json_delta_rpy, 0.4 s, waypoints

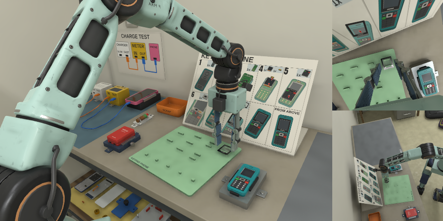R 334 -475 46, 0 0 -100, -86 -51 0, 47. Camera -275 -157 493, 88 -19 -43, -26 -96 -9

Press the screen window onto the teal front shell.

{"arm": {"position": {"x": 0.6, "y": 0.0, "z": -12.7}}}
